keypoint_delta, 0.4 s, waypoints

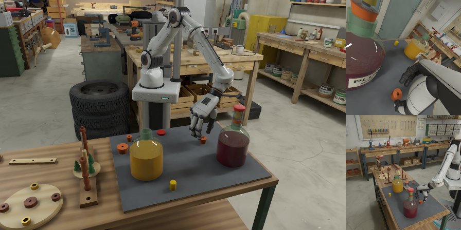R 175 617 1015, -1 100 1, -77 0 -64, 54, tips 21 29 176, 33 104 178, 9 104 178, -14 57 94, -30 56 85. Base. Camera 690, 2 46 89, 100 -3 0

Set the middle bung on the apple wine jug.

R500530501496500495503499501t500500500i500500499m500500500r500500500l501500500
